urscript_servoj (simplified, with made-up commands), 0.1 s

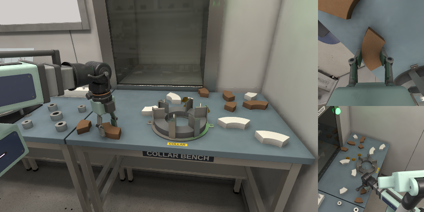R joints -65 82 22 22 0 -82 -85, 262 452 780, 0 0 -100, 51 86 0, 46. Torso joints 585. Base. Camera 563 -109 1174, -15 88 -45, 99 15 -4
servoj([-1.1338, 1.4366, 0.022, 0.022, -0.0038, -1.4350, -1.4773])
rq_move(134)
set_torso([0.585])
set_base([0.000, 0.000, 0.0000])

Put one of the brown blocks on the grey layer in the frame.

servoj([-1.1338, 1.4386, 0.022, 0.022, -0.0038, -1.4380, -1.4777])
rq_move(168)
